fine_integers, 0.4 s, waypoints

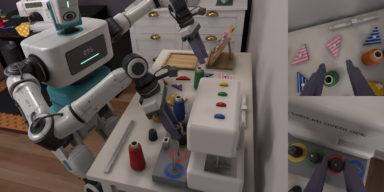R 581 -75 147, 36 18 -92, 45 -89 0, 34. L 469 362 181, 41 9 -91, 21 -98 -1, 46. Base. Camera 900 -585 703, -53 63 -56, 80 59 -11
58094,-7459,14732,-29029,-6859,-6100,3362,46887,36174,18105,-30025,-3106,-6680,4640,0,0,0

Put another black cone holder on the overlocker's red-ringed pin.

58693,-7567,14009,-29111,-6529,-6277,2758,46866,36164,18118,-30032,-3107,-6679,4640,-11,-1,1
